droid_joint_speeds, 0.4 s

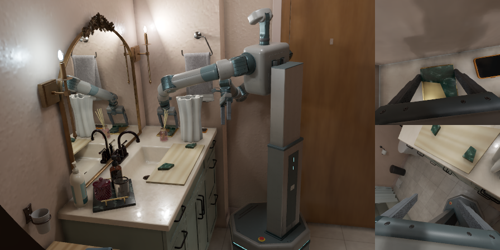R joints 43 -10 -84 120 -120 90 60, 170 253 185, -35 41 -84, 75 -42 -52, 128. L joints 76 42 -108 74 -82 43 -31, 707 285 39, 18 -29 -94, -86 -51 0, 108. Torso joints 931. Base. Camera -1256 1882 958, 70 -63 -34, -69 -72 -6

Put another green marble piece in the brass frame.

[0.00, 0.00, 0.00, 0.00, 0.00, 0.00, 0.00, 0.00, -0.03, -0.02, 0.01, -0.04, 0.01, -0.02, -0.02, 0.23, 0.000, 0.000, 0.000, 0.000]
